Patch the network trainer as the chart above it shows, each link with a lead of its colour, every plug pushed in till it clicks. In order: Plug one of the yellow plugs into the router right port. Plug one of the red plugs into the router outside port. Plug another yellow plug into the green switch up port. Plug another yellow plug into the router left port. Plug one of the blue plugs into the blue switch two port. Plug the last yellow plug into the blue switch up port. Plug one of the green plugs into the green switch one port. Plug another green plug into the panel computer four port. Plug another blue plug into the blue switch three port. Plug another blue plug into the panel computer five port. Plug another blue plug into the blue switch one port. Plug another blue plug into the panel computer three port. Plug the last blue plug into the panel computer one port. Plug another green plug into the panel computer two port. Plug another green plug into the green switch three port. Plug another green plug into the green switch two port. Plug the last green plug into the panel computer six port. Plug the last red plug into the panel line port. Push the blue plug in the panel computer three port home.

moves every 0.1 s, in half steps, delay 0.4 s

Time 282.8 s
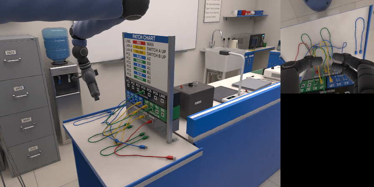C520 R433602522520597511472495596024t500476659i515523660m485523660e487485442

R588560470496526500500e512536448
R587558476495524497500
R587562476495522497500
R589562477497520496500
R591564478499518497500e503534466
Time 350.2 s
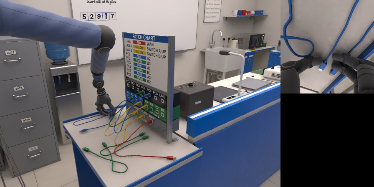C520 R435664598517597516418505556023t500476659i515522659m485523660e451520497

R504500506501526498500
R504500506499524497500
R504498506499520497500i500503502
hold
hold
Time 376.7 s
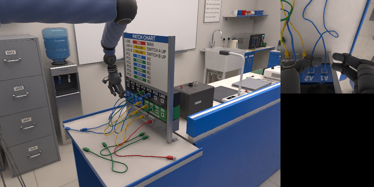C520 R456620577512597519440492580024t500476659i515523660m485523660e476489468

R426504473494436499500e495484511
R428508474496436500500e493484510
R430510475496436500500
R431514473496434500500
R435508479498434499500
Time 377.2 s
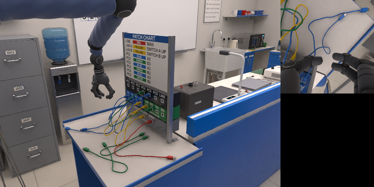C520 R434619567505598518409497541024t500476659i515523660m485523660e476483468

R433516478500436500500e489494517
R431518477502436501500
R433520478502436501500
R433522478504436500500
R430528479506436501500e486512524
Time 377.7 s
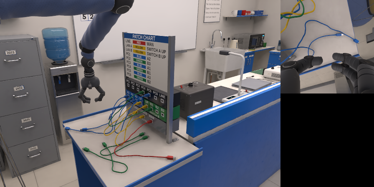C520 R416623560496599516402499481024t500476659i515523660m485523660e474479472

R428532478506436501500e485512526
R426538479506440501500e481524531
R424546478508442502500e493556514
R430548479506454501500e497574505
R442550483504468500500
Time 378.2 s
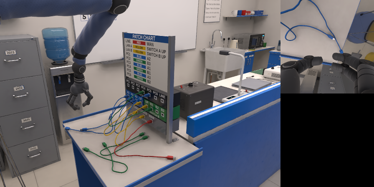C520 R398630554487598515430501429024t500476659i515523660m485523660e470480478

R453552486502482501500
R470540494502494501500
R483526498
R492518498
R496508498
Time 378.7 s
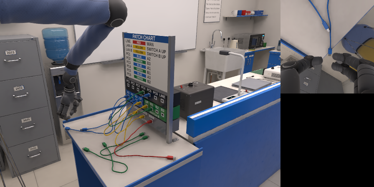C520 R380643549480597513466505406024t500476659i515523660m485523660e466492484

R498502499
hold
hold
R497500501
R500510500
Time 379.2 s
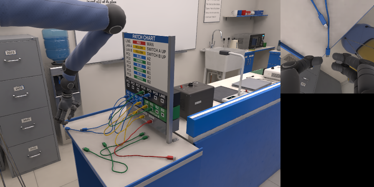C520 R377649548480597513466506406024t500476659i515523660m485523660e465499486

R501522498501502498500
R499536497e505548485
R498546499501504498500e504572478
R499544497e503562479
R497534501
R497524501501500498500
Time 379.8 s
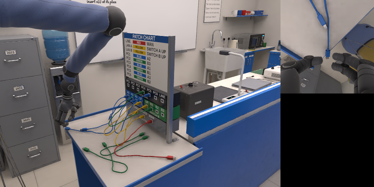C520 R377652548480597514466506406024t500476659i515523660m485523660e464501486

R497516501
R497510501
R497504501
R497500501
hold
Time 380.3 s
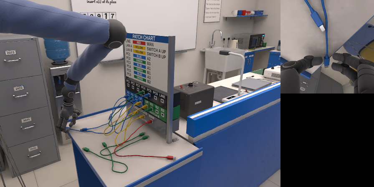C520 R378662548481597514464507407024t500476659i515523660m485523660e464514483

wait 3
R498500499
hold
Ri500500501
R499500502i500500501
hold
R497500501t500504499i500496501m500496500
Rt500505499m500495500
Ri500496500m500495500
Rt500503500i500495500m500495500
Rt500503500m500495500
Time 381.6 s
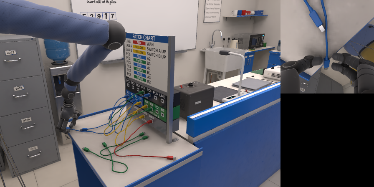C520 R378664548482597514464507407023t500476659i515522660m485523660e464515483

Rt500498500i500496501m500501500
Ri500496501
R498500499i500496501
Ri500495500
Ri500495500
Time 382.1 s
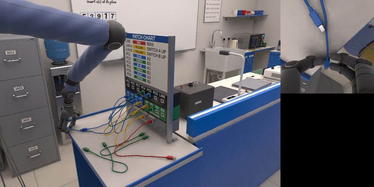C520 R378664548482597514464507407012t500481659i515515659m485516660e464515483

Rt500504499i500499499m500498499
Rt500508497i500497498m500495498
R497500501t500512494i500494496m500491496
R497500501
Rt500509495i500495497m500493497
